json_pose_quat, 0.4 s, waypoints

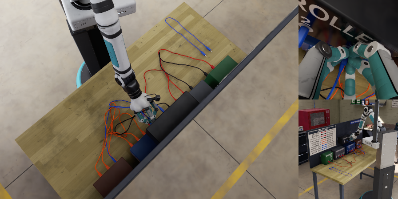R 680 92 270, 71 21 -67, 7 -97 -23, 7, tips 0 -10 144, 12 -4 144, 4 7 143, -6 15 146, -14 -10 146. Base. Camera 894 -44 1351, -27 15 -95, 37 93 4
{"arm": {"position": [0.680, 0.092, 0.270], "rotation": [0.121, -0.913, 0.011, -0.390], "gripper": 0.007, "thumb": [0.000, -0.010, 0.144], "index": [0.012, -0.004, 0.144], "middle": [0.004, 0.007, 0.143], "ring": [-0.006, 0.015, 0.146], "little": [-0.014, -0.010, 0.146]}, "base": [0.000, 0.000, 0.000]}

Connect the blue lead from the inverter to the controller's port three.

{"arm": {"position": [0.669, 0.087, 0.275], "rotation": [0.122, -0.912, 0.011, -0.391], "gripper": 0.029, "thumb": [0.000, -0.024, 0.145], "index": [0.024, -0.007, 0.146], "middle": [0.013, 0.019, 0.146], "ring": [-0.014, 0.022, 0.146], "little": [-0.026, -0.010, 0.146]}}
